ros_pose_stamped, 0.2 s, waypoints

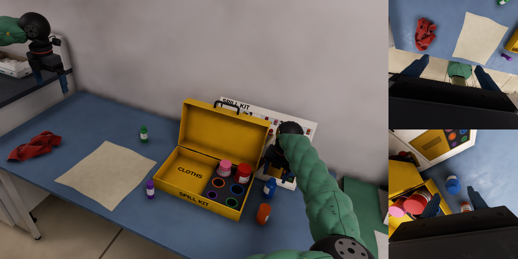R 876 -548 881, 1 0 -100, -18 -98 0, 66. L 679 295 1136, 0 0 -100, 0 -100 0, 110. Base. Camera 84 -507 1634, 74 29 -61, 40 -91 6
right_pose: {position: {x: 0.8758, y: -0.5482, z: 0.8813}, orientation: {x: -0.996, y: 0.092, z: -0.003, w: 0.000}}
right_gripper: {position: 0.0656}
left_pose: {position: {x: 0.6787, y: 0.2949, z: 1.1363}, orientation: {x: -1.000, y: -0.001, z: 0.001, w: 0.001}}
left_gripper: {position: 0.1100}
base: {forward: 0.0000, left: 0.0000, turn_left: 0.000}

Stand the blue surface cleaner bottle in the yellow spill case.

right_pose: {position: {x: 0.8758, y: -0.5476, z: 0.8764}, orientation: {x: -0.996, y: 0.092, z: -0.003, w: 0.000}}
left_pose: {position: {x: 0.6783, y: 0.2951, z: 1.1365}, orientation: {x: -1.000, y: -0.001, z: 0.000, w: 0.000}}
base: {forward: 0.0002, left: 0.0006, turn_left: 0.000}
